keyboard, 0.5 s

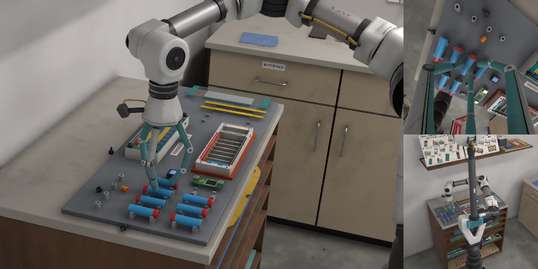R -44 704 1226, 0 100 0, 29 0 96, 38, tips 0 -26 199, 22 12 199, -23 13 200. Base. Camera 757, 3 43 90, 100 -7 0

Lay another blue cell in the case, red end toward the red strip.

> d1 f14
